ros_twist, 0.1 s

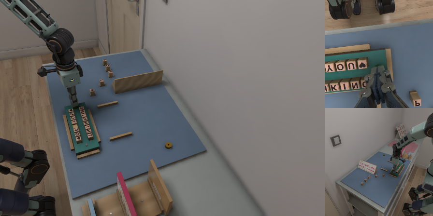R 381 68 68, 0 0 -100, -15 99 0, 0. Base. Camera 351 -670 781, 37 59 -72, 90 -42 11

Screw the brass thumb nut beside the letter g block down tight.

twist: {linear: {x: 0.011, y: 0.001, z: 0.041}, angular: {x: 0.06, y: 0.04, z: 1.66}}
gripper: {position: 0.000}
cmd_vel: {linear: {x: 0.000, y: 0.000}, angular: {z: 0.00}}
